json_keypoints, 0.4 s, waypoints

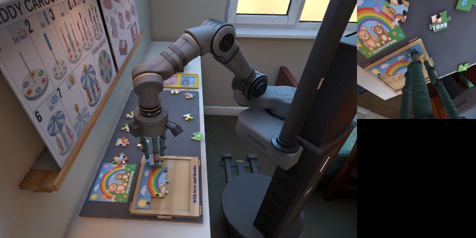R 178 535 53, 0 -1 -100, 93 -38 1, 46. Base. Camera -301 779 633, 64 -46 -61, -58 -82 1
{"arm": {"points": [177.5, 536.5, 172.9, 147.0, 547.3, 52.7, 208.1, 522.4, 53.1]}, "base": [0.0, 0.0, 0.000]}

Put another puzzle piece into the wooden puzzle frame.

{"arm": {"points": [83.5, 588.0, 172.9, 58.6, 600.5, 52.8, 108.5, 574.1, 53.0]}, "base": [-0.1, 0.1, 0.000]}
